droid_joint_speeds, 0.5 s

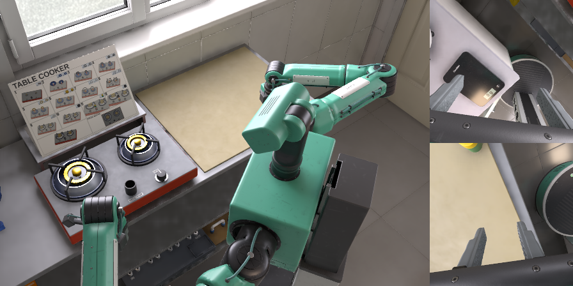R joints 88 126 -102 131 -98 79 -38, 217 -566 118, 0 1 -100, -69 73 0, 47. L joints 100 70 -77 130 -72 105 -117, 406 310 322, 0 0 -100, 0 -100 0, 110. Torso joints 617. Base. Camera -18 764 1428, 22 -63 -75, -93 -36 3

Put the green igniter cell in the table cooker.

[-0.03, 0.29, -0.03, -0.40, 0.08, -0.11, -1.00, 0.57, -0.01, 0.00, 0.00, 0.00, -0.01, -0.01, 0.00, 0.00, 0.003, 0.000, 0.000, 0.000]
